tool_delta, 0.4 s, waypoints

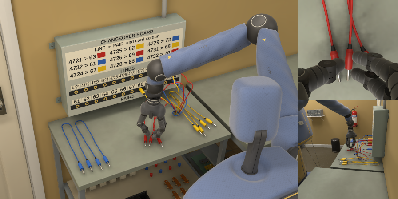R 49 1267 1442, -2 100 -1, 98 2 -19, 10, tips 0 -17 176, 15 16 178, -15 15 178. Base. Camera 1312, 2 60 80, 100 -3 0

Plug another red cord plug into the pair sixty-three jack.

R500500517501500500502t500497500i500502500m500502500 B500500500
